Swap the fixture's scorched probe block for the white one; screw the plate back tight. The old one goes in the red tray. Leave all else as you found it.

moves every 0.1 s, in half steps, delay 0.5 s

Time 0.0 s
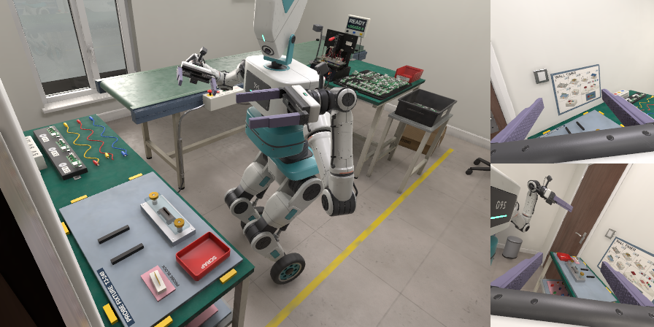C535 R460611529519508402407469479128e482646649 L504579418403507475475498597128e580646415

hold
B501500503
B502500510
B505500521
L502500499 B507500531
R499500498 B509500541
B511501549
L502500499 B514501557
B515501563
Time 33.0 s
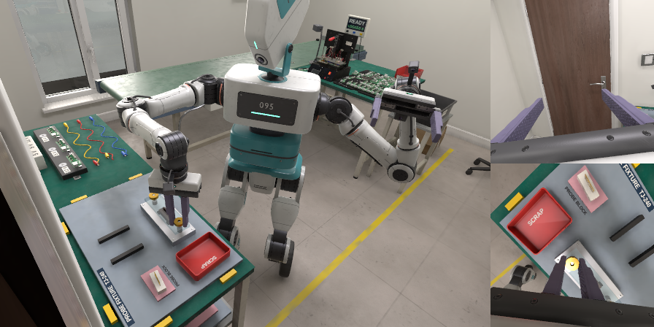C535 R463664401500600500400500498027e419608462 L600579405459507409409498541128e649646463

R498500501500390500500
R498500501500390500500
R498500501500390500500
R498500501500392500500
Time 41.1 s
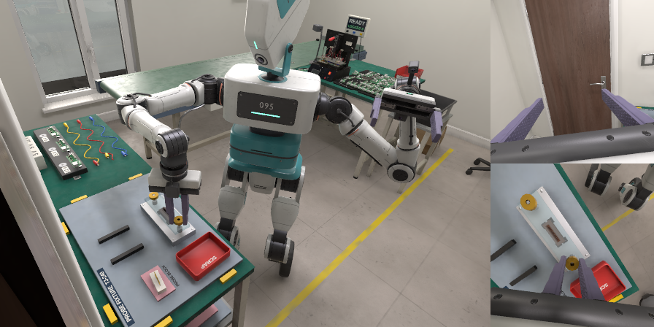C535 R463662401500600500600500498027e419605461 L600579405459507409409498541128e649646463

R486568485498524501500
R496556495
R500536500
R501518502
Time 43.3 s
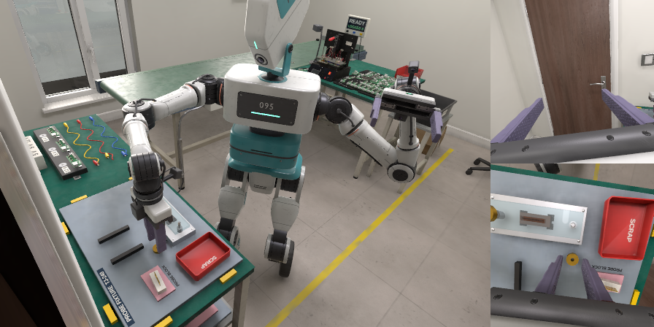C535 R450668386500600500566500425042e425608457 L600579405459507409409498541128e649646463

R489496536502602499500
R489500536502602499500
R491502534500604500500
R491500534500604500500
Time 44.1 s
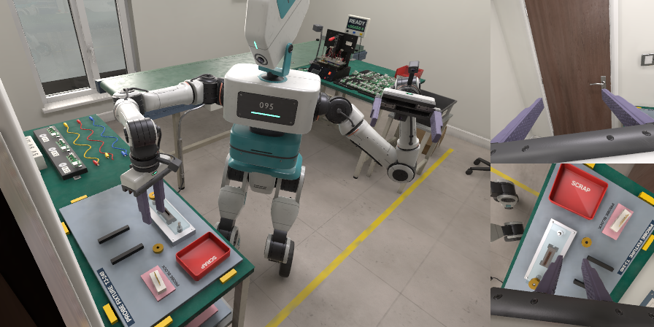C535 R446655400500600500444500417042e415603466 L600579405459507409409498541128e649646463

R489500536502602499500e479496531
R491500534502602499500e482494529
R491500534500602500500e483496528
R490500533500602500500
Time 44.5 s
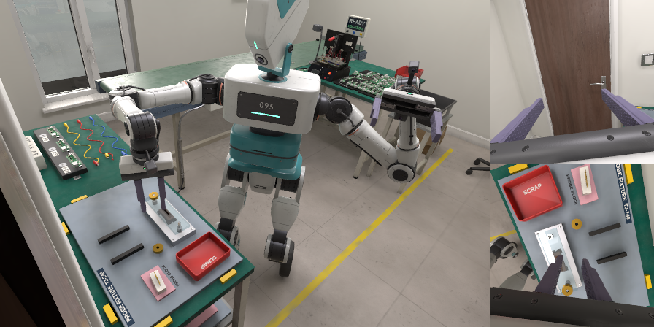C535 R444655407500600500402500481042e410604472 L600579405459507409409498541128e649646463

R488500534502602499500
R489502536502604499500
R489500536502604499500
R490500533500600500500
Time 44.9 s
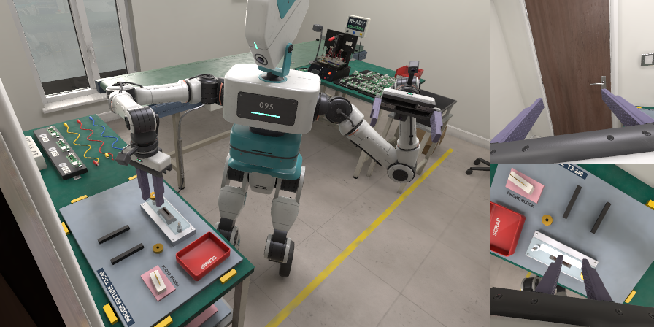C535 R442656415500600500417500556042e405603478 L600579405459507409409498541128e649646463

R490500533501596502500
R494500525503572500500
R498500511502534499500
hold
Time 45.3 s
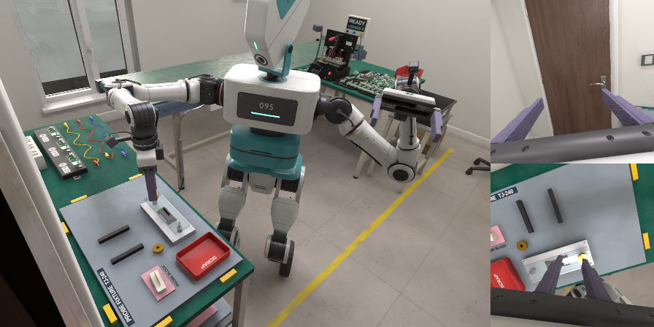C535 R439656423500600499482501598042e402604485 L600579405459507409409498541128e650646463

hold
R499518498
R499536498
R498542501
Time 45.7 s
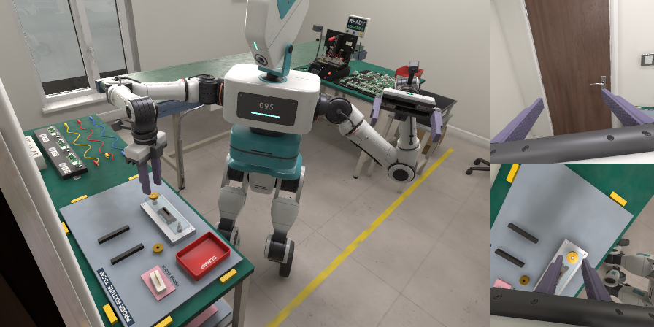C535 R437656429500600500541500591042e399604491 L600579405459507409409498541128e650646463

R498538501
R500524500
hold
hold
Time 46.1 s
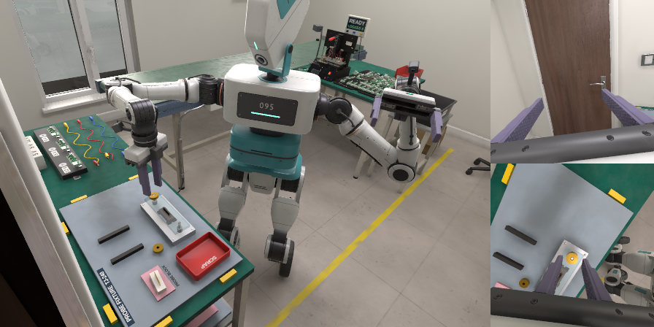C535 R437659429500600500542500591042e399605492 L600579405459507409409498541128e650646463

hold
R500500500500500500478
hold
hold
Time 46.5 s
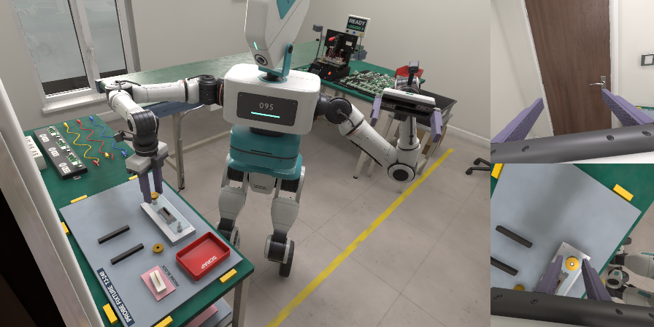C535 R437665429500600500542500591042e398607492 L600579405459507409409498541128e650646463

hold
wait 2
R500500500500476500500
R500500500500430500490e502494499
R500500500500400500500
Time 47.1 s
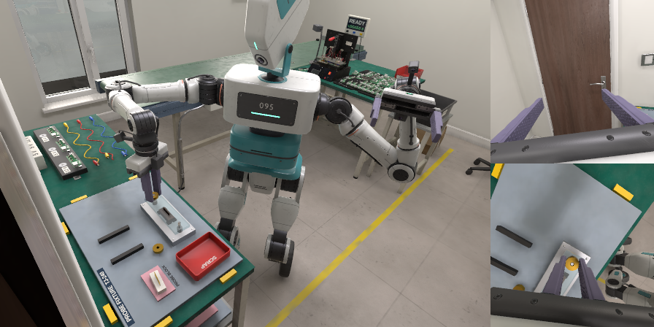C535 R437665429500600500542500591027e398607492 L600579405459507409409498541128e650646463

R500500500500392500500
R500500500500390500500
R500500500500390500500
R500500500500392500500
R500500500500392500500e498496501
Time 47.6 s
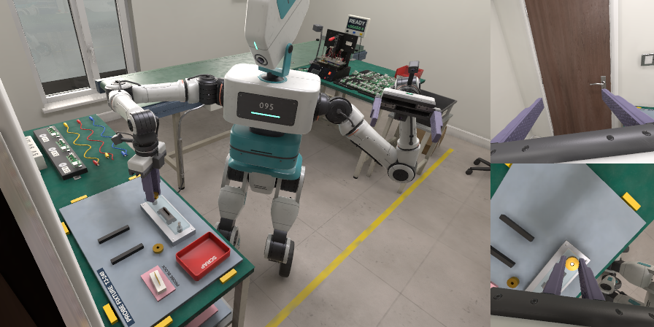C535 R437665429500600500518500598027e398607492 L600579405459507409409498541128e649646463

R500500500500390500500
R500500500500390500500
R498500501500392500500
R498500501500392500500
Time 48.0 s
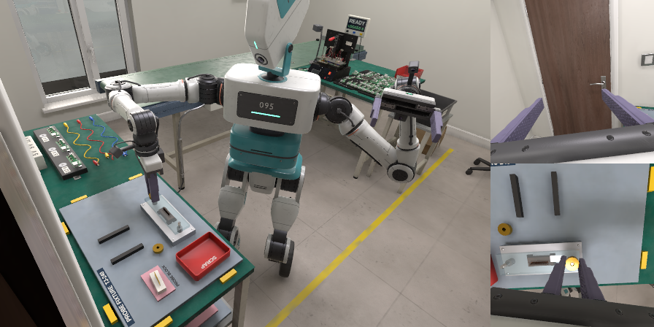C535 R437665429500600500440500580027e398607492 L600579405459507409409498541128e649646463

R498500501500390500500
R498500501500390500500e498496501
R498500501500390500500
R498500501500392500500
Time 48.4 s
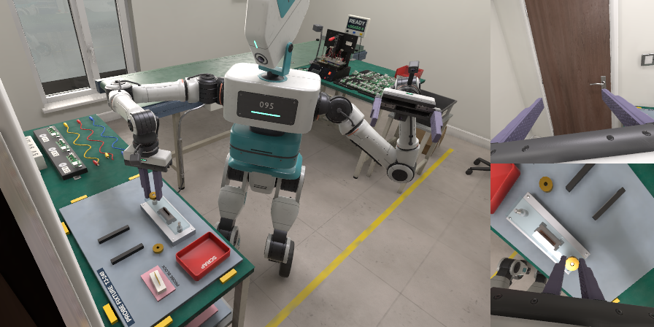C535 R437665429500600500400500509027e399607492 L600579405459507409409498541128e649646463

R498500501500392500500
R498500501500390500500
R498500501500390500500
R498500501500390500500e498496501
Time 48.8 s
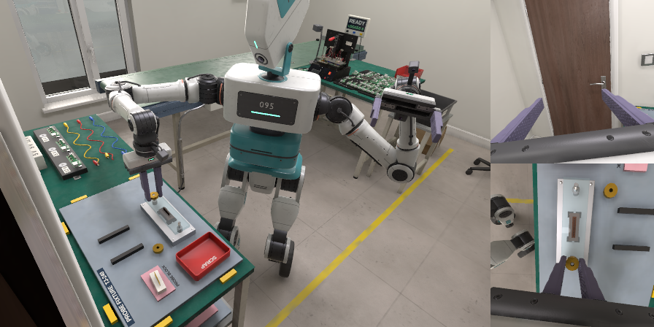C535 R437665429500600500427500432027e399607492 L600579405459507409409498541128e649646463

R497500500500392500500
R497500500500392500500
R497500500500390500500
R499500498500390500500
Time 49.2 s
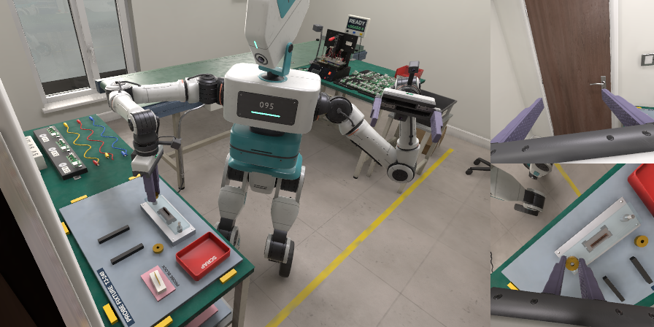C535 R437665429500600500502500400027e399608492 L600579405459507409409498541128e649646463

R499500498500392500500e500496497
R499500498500392500500
R499500498500416500500
R500500500500460500500
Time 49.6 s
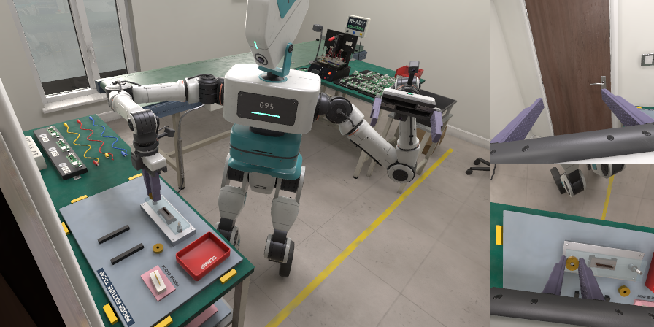C535 R437665429500600500575500434027e398608492 L600579405459507409409498541128e649646463

hold
R500500500500498500500
hold
hold
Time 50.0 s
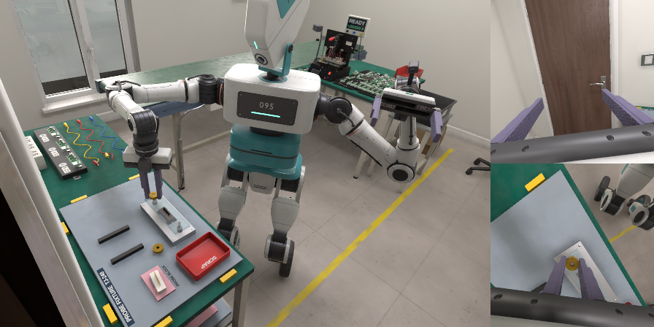C535 R437665429500600500599500512027e398608492 L600579405459507409409498541128e649646463

R500500500500500500510
hold
hold
hold
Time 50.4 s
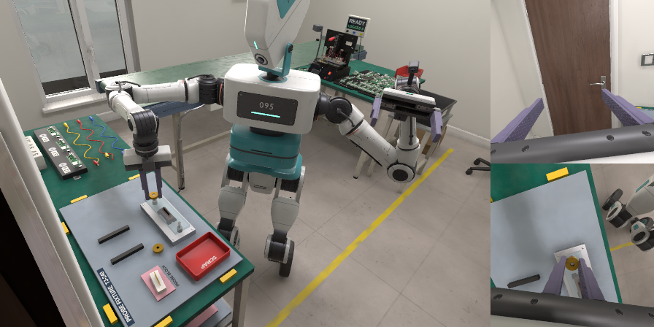C535 R437665429500600500596500530027e398608492 L600579405459507409409498541128e649646463

hold
hold
R500500500500526500500
R500500500500570500500
R500500500500600500500
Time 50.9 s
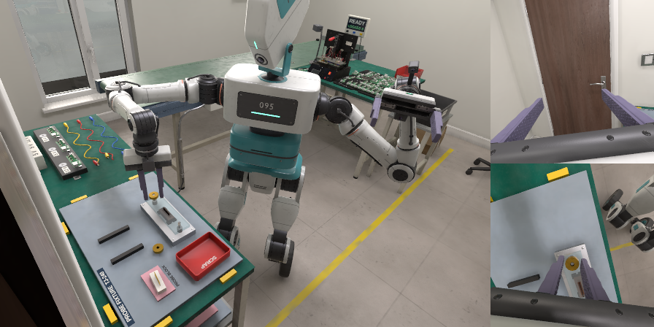C535 R437665429500600500595500530037e398608492 L600579405459507409409498541128e649646463

R500500500500608500500e500494497
R500500500500608500500
R500498500500608500500
R500500500500610500500
R500500500500610500500
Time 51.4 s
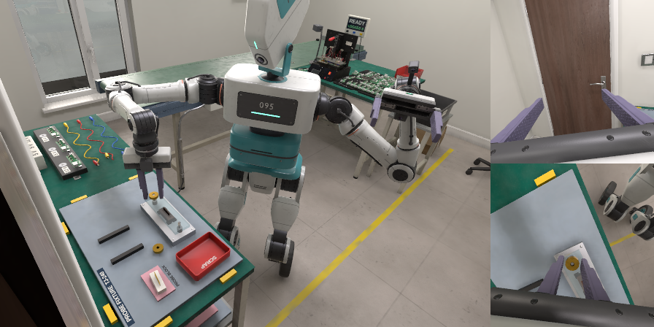C535 R437665429500600500600500505037e398608492 L600579405459507409409498541128e649646463

R500500500500610500500
R500500500500610500500e497494500
R500500500500608500500
R500500500499608498500
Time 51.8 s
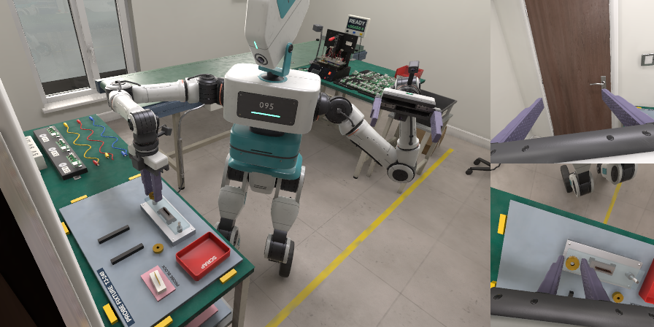C535 R437665429500600500571500430037e398608492 L600579405459507409409498541128e649646463

R500500500499610498500
R500500500500610500500
R500500500500608500500
R500500500500608500500e499496498
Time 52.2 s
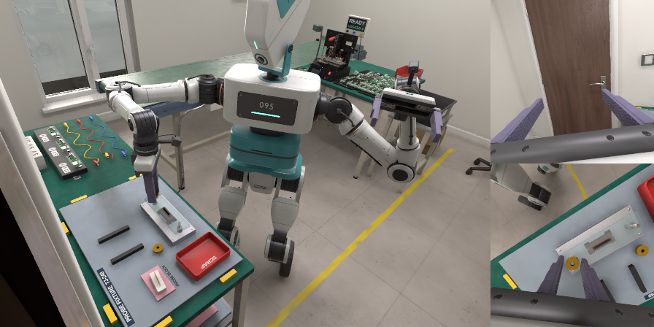C535 R437665429500600500495500400037e399607492 L600579405459507409409498541128e649646463

R500500500500610500500
R502500499500610500500
R500500500500608500500
R500500500500608500500e499496498
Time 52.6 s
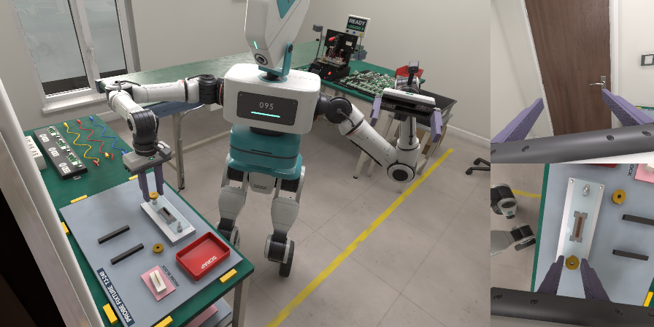C535 R437665429500600500422500437037e398608492 L600579405459507409409498541128e649646463

R500500500500610500500
R500500500500610500500
R500500500500608500500
R500500500500608500500e499496498
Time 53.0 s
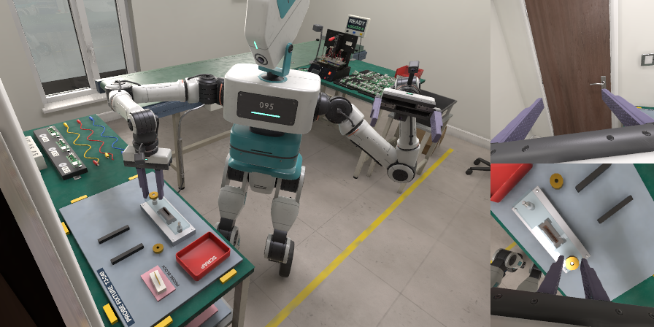C535 R437665429500600500401500516037e398607492 L600579405459507409409498541128e649646463

R500500500500610500500
R500500500500610500500
R498502501502584499500
R500500500502540499500
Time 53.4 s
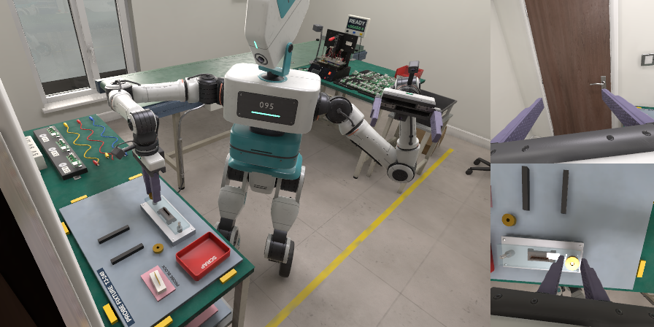C535 R437665429500600500445500584037e398607493 L600579405459507409409498541128e649646463

R500500500
hold
hold
R500500500500498500483
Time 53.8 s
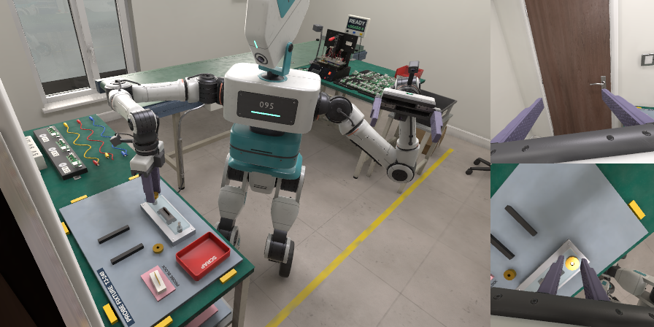C535 R437665429500600499526501597037e398607493 L600579405459507409409498541128e649646463

hold
hold
hold
hold
hold
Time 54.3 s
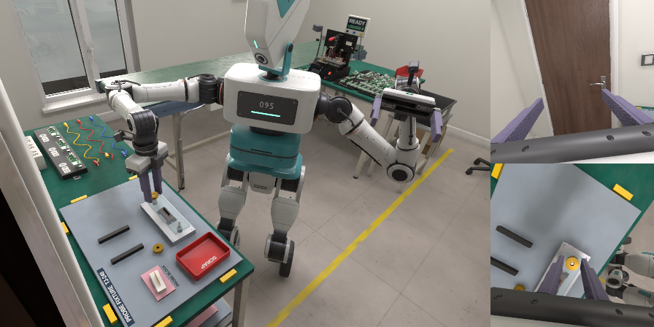C535 R437665429500600500542500591037e398607492 L600579405459507409409498541128e649646463

R500500500500476500500
R500500500500432500500e498496501
R500500500500400500490
R500500500498392501500
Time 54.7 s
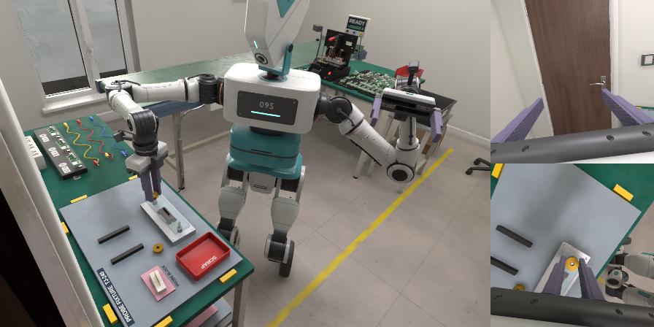C535 R437665429500600500542500591027e398607492 L600579405459507409409498541128e649646463

R500500500500392500500
R500500500500390500500
R500500500500390500500e497496502
R500500500500392500500
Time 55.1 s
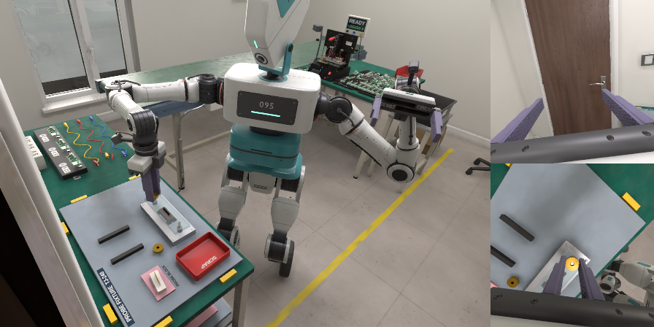C535 R437665429500600500519500598027e398607492 L600579405459507409409498541128e649646463

R500500500500392500500
R500500500500390500500
R500500500500390500500
R498500501500390500500
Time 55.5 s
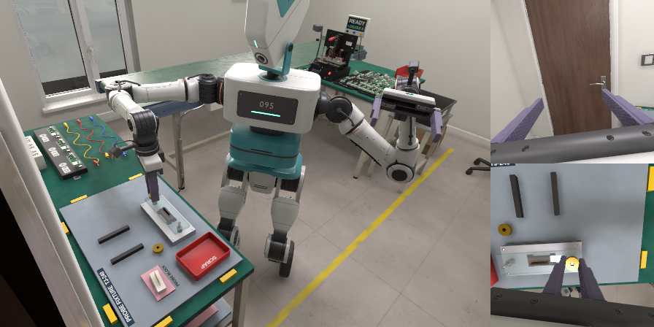C535 R437665429500600500440500580027e399607492 L600579405459507409409498541128e649646463

R498500501500390500500
R498500501500392500500e497496502
R498500501500392500500
R498500501500390500500
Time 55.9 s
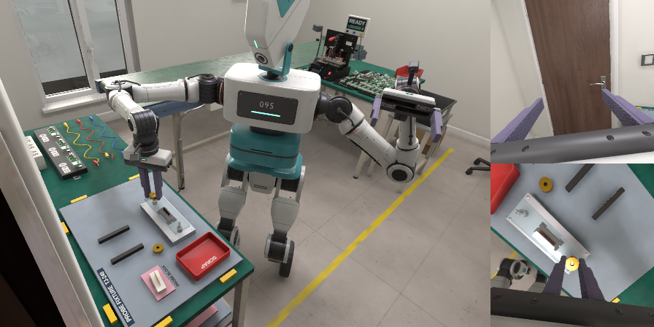C535 R437665429500600500400500509027e399607492 L600579405459507409409498541128e649646463

R498500501500390500500
R498500501500392500500
R498500501500392500500
R498500501500390500500e499494498
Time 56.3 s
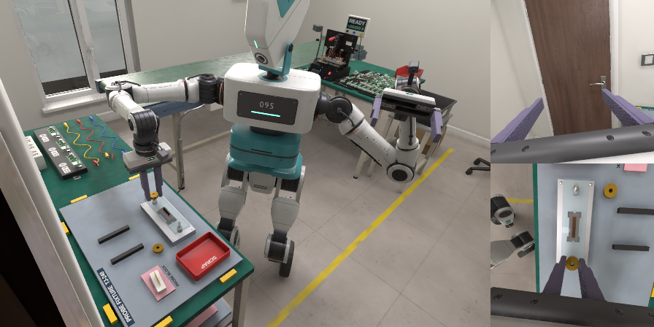C535 R437665429500600500427500432027e399607492 L600579405459507409409498541128e649646463

R498500501500390500500
R497500500500392500500
R499500498500392500500
R499500498500390500500
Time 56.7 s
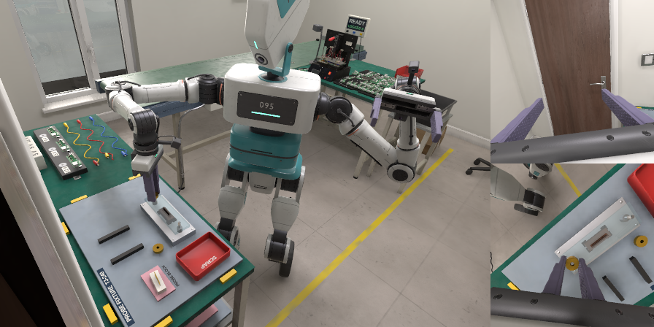C535 R437665429500600500502500400027e398608492 L600579405459507409409498541128e649646463

R499500498500390500500
R500500500500390500500e498496501
R500500500500416500500
R500500500500460500500
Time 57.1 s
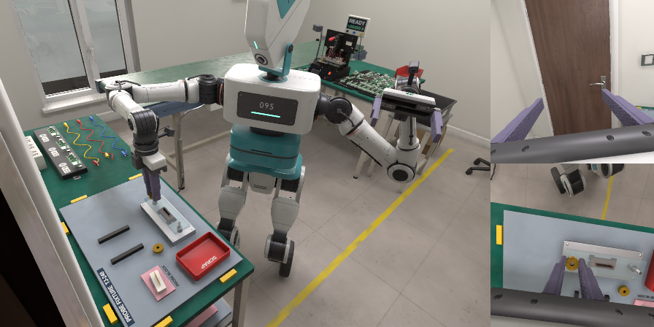C535 R437665429500600500575500434027e398608493 L600579405459507409409498541128e649646463

hold
hold
R500500500500500500510
hold
